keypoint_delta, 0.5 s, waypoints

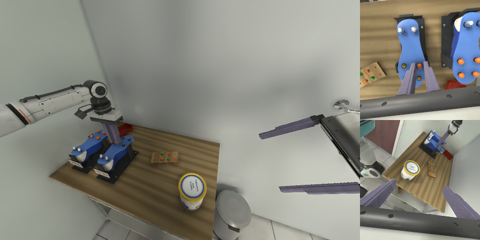R 250 267 214, -74 62 26, 3 -36 93, 128. L -317 417 448, 0 100 0, -97 0 25, 20. Base. Camera 538, 0 55 83, 100 0 0

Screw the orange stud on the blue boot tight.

R500500500 L500500500514500458485500542 B500500500
